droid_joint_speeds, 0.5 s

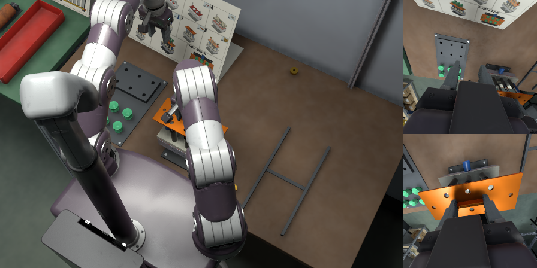R joints -43 32 28 89 1 31 42, 361 91 226, -1 0 -100, 0 -100 0, 60. L joints 15 44 16 65 0 55 -15, 550 321 290, 0 0 -100, 1 -100 0, 46. Torso joints 917. Base. Camera -238 -363 1573, 38 26 -89, 52 -85 -3

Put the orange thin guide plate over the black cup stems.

[-0.01, 0.06, 0.02, -0.03, -0.03, -0.04, 0.04, 0.47, 0.00, 0.00, 0.00, 0.00, 0.00, 0.00, 0.00, 0.51, 0.000, 0.000, 0.000, 0.000]
